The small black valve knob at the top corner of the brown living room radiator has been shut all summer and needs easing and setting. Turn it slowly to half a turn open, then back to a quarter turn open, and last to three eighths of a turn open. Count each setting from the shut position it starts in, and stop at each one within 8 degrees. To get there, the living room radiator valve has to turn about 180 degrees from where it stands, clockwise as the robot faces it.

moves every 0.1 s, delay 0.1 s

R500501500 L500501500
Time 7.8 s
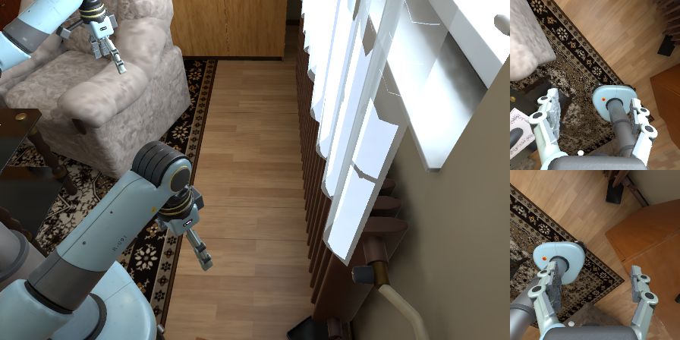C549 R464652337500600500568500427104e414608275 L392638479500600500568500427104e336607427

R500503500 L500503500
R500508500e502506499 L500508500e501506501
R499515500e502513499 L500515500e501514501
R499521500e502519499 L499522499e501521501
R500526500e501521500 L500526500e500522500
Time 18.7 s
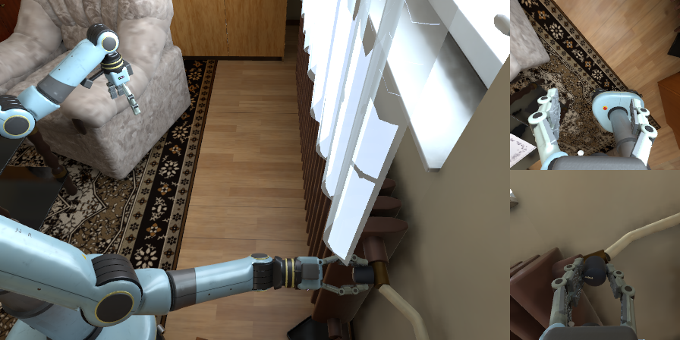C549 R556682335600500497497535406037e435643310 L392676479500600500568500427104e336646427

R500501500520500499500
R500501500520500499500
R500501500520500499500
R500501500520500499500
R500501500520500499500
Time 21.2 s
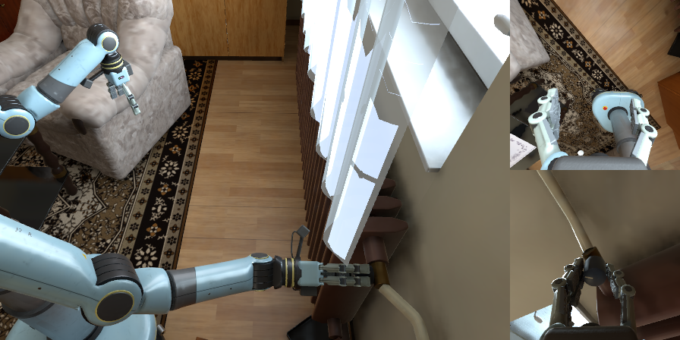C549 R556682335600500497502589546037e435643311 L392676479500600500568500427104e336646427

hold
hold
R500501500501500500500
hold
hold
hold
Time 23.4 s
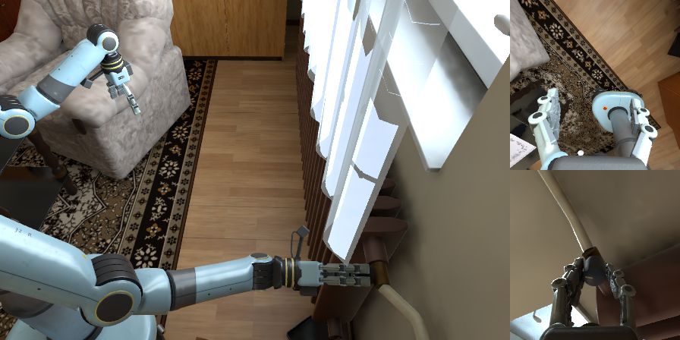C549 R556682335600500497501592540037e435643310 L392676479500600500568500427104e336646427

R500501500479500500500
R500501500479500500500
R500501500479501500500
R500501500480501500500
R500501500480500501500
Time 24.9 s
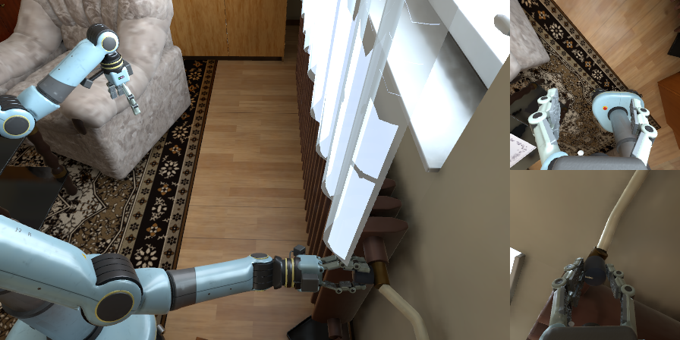C549 R556682335600500497498583445037e435643311 L392676479500600500568500427104e336646427

R500501500480500500500
R501501500482500500500
R501501500486500500500
R501501500491500500500
R500501500495500500500
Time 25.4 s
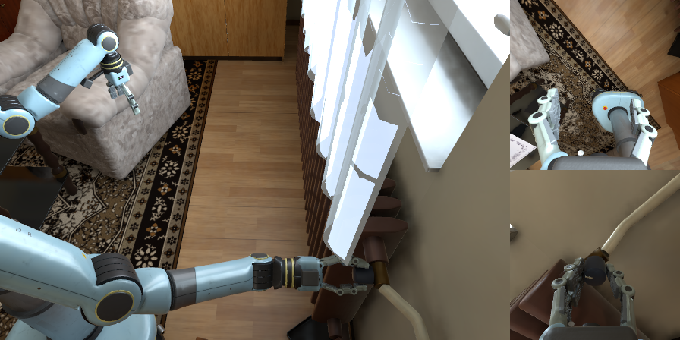C549 R556682335600500497498559419037e435643311 L392676479500600500568500427104e336646427

hold
hold
hold
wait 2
R501501500500499499500
hold
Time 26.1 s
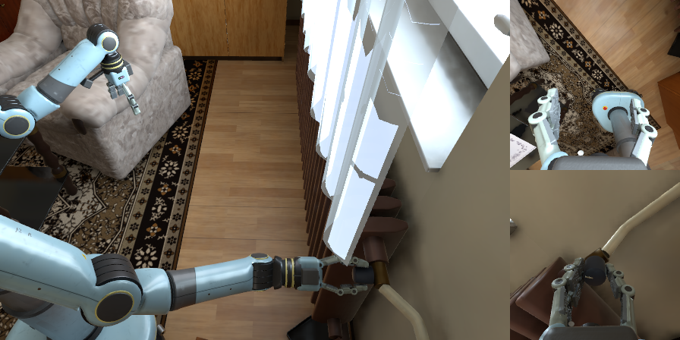C549 R556682335600500497497555417037e435643311 L392676479500600500568500427104e336646427

hold
R501501500500498498500
hold
hold
hold
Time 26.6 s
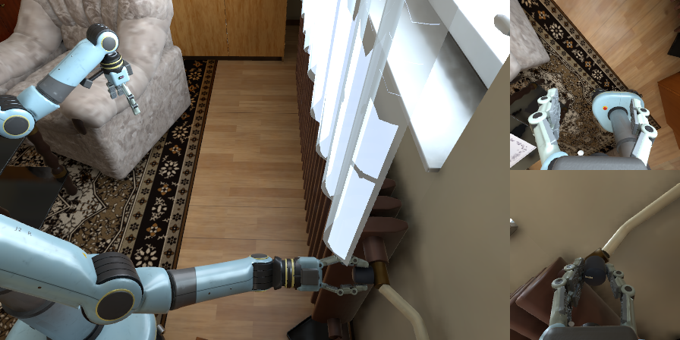C549 R556682335600499497498555417037e435643311 L392676479500600500568500427104e336646427

hold
R501501500503498499500
R501501500507498499500
R501501500512498498500
R501501500516498498500
R501501500518498498500
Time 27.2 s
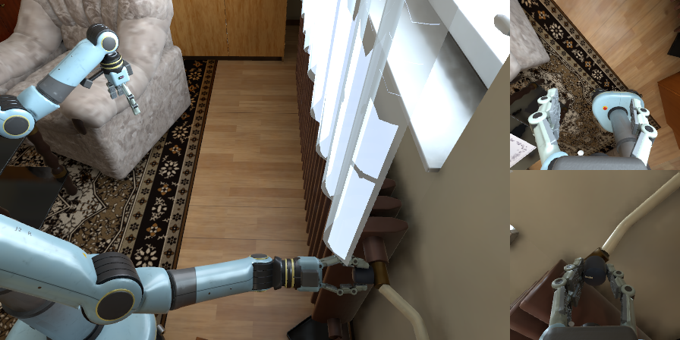C549 R556682335600499497498564423037e435643311 L392676479500600500568500427104e336646427

R501501500519498498500
R501501500519498498500
R501501500518499498500
R501501500518499497500
R501501500518499497500
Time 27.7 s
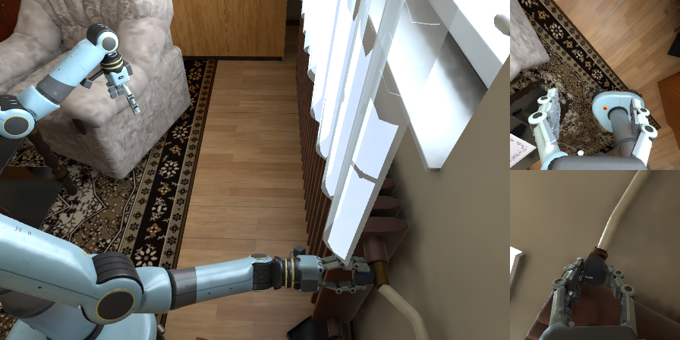C549 R556682335600499497499584446037e435643311 L392676479500600500568500427104e336646427

R500501500519499498500
R500500500518499498500
R500500500515499498500
R500501500511499498500
R501501500506499498500
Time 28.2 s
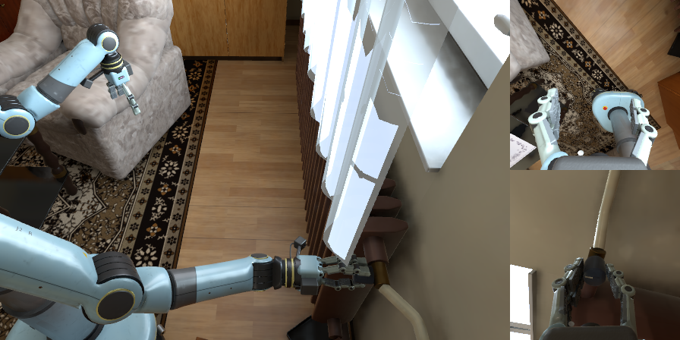C549 R556682335600499497500596471037e435643311 L392676479500600500568500427104e336646427

hold
hold
hold
R500501500500498498500
hold
hold
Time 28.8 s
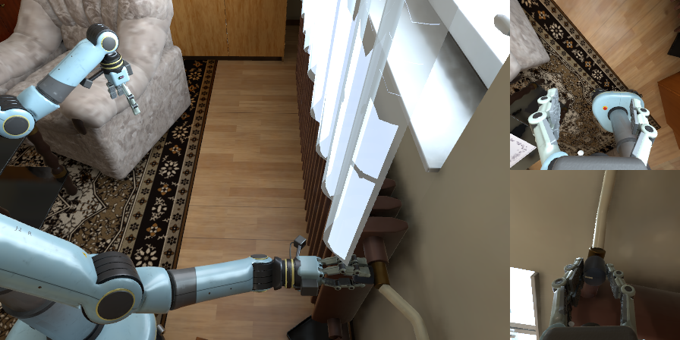C549 R556682335600499498501597474037e435643311 L392676479500600500568500427104e336646427

R501502500500500500500
hold
hold
hold
R501502500500500500525
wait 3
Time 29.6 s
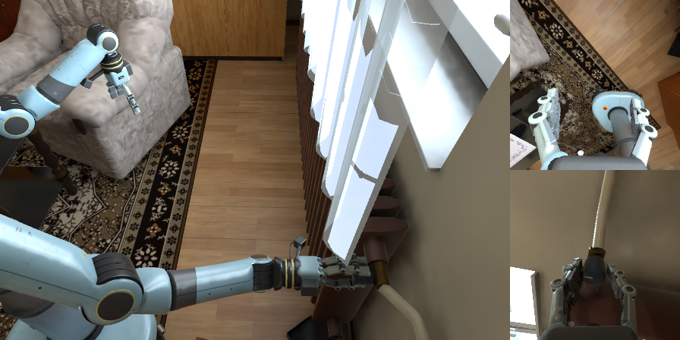C549 R556682335600499498501597474048e435643311 L392676479500600500568500427104e336646427

hold
hold
R500502500
R494501500500500499500
R486501500
R475502500500500499500
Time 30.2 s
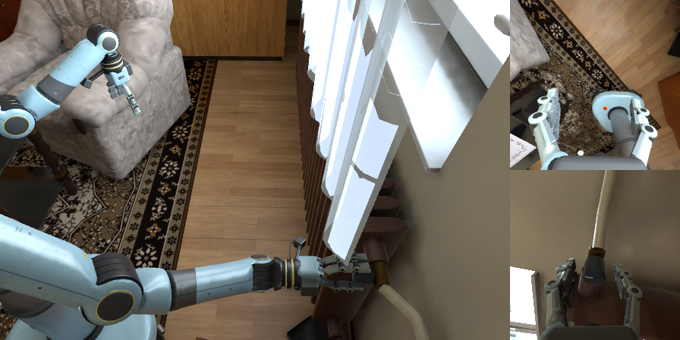C549 R555682335600498498501597474062e435643310 L392676479500600500568500427104e336646427

R466501501
R461502501
R460502501
R465502500
R473502501
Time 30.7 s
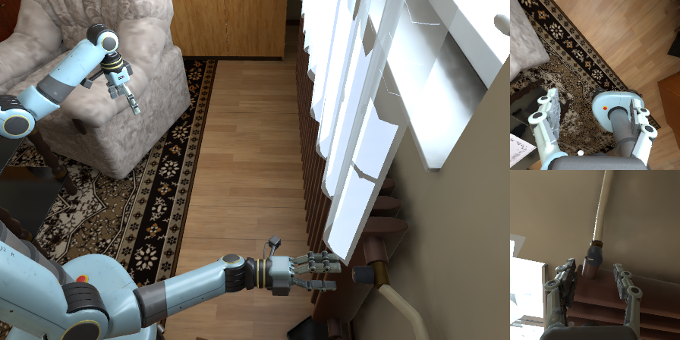C549 R539683336600498498501597474062e419650300 L392676479500600500568500427104e336646427

R485501500
R494501500
hold
hold
hold
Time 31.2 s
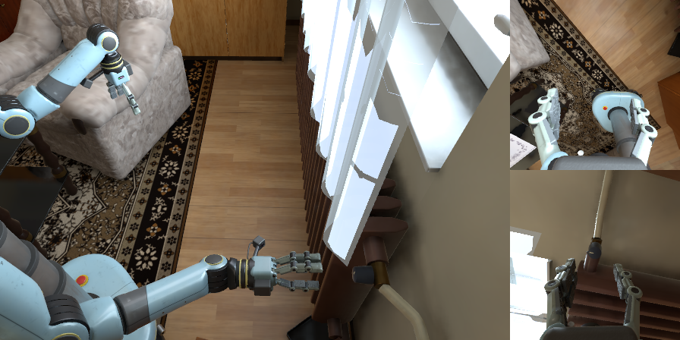C549 R531683336600497498502597474062e413652296 L392676479500600500568500427104e336646427

hold
hold
hold
hold
hold
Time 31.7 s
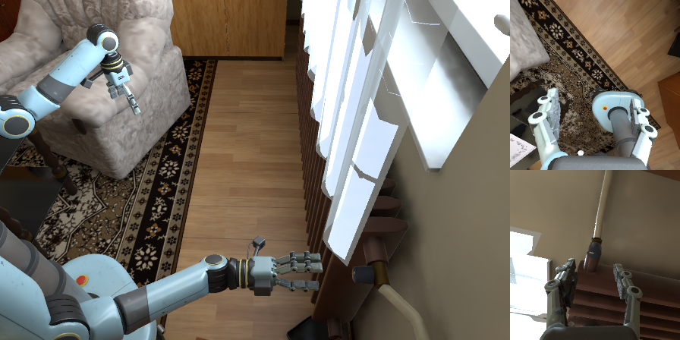C549 R531683336600497498502597474062e413652296 L392676479500600500568500427104e336646427

hold
hold
hold
hold
hold
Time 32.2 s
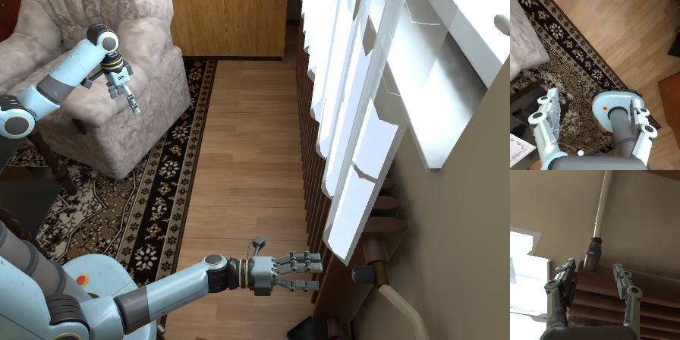C549 R531683336600497498502597474062e413652296 L392676479500600500568500427104e336646427

done
